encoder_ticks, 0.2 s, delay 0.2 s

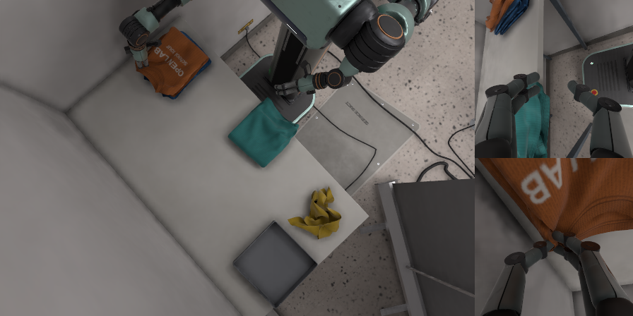R joints -2 16 97 9 -86 -66, 438 -351 74, 14 -12 -98, 38 92 -6, 0, tips 0 -8 146, 12 5 147, -12 5 147. L joints -65 -3 107 77 -35 -83, 98 93 45, 49 -55 -68, -78 6 -62, 43, tips 0 31 146, 12 -30 147, -12 -30 146. Torso joints 870. Base. Camera 513 274 1322, -7 -7 -99, -74 68 0
2022,2228,3148,2147,1067,1296,0,0,-8,146,12,5,147,-12,5,147,1310,2009,3268,2929,1650,1106,43,0,31,146,12,-30,147,-12,-30,146,870,0,0,2048

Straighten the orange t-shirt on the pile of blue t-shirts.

2029,2225,3134,2143,1074,1293,0,0,22,126,12,-19,134,-12,-19,133,1310,2009,3268,2929,1650,1106,44,0,31,146,12,-30,147,-12,-30,147,870,0,0,2048
